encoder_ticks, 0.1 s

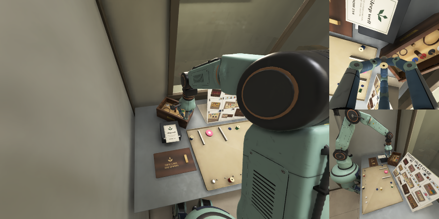R joints -16 22 96 -5 54 18, 474 129 141, 0 -4 -100, 100 2 0, 14, tips 0 -16 146, 13 7 146, -13 7 146. Torso joints 268. Base. Camera 51 217 665, 66 6 -75, 9 -100 0
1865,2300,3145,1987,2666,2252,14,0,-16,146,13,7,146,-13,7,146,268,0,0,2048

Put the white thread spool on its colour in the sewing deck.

1846,2354,3053,1983,2677,2063,0,0,-8,143,3,2,140,-3,2,140,268,0,0,2048
